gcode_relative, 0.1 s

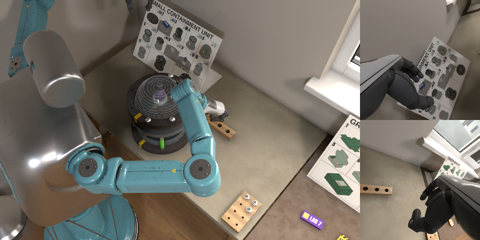R 532 -223 991, -2 2 -100, 88 -47 -3, 15, tips 17 26 106, 17 68 107, 6 44 74. L 579 299 1122, 0 0 -100, -96 29 0, 49, tips 16 -15 124, 21 -79 125, 4 -79 125. Base. Camera 9 -752 2050, 34 46 -82, 81 -59 0

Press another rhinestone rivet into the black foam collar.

T1 G91 G1 X-1.4 Y-21.7 Z-10.2 A0.0 B0.0 C0.0 S14.3
T2 G91 G1 X0.0 Y0.0 Z0.0 A0.0 B0.0 C0.0 S49.2
